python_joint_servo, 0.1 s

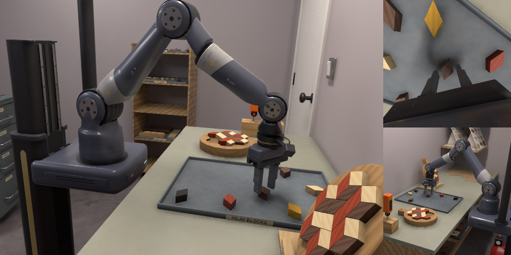R joints 9 50 73 1 57 36, 581 -78 36, 0 1 -100, -71 -71 0, 44. Torso joints 515. Base. Camera 513 -855 404, -17 95 -27, 98 19 4
arm.servo_j([0.153, 0.872, 1.269, 0.009, 1.002, 0.625])
arm.gripper.move(0.044)
torso.move(0.515)
base.move(0.000, 0.000, 0.000)

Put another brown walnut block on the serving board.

arm.servo_j([0.153, 0.880, 1.272, 0.009, 0.991, 0.622])
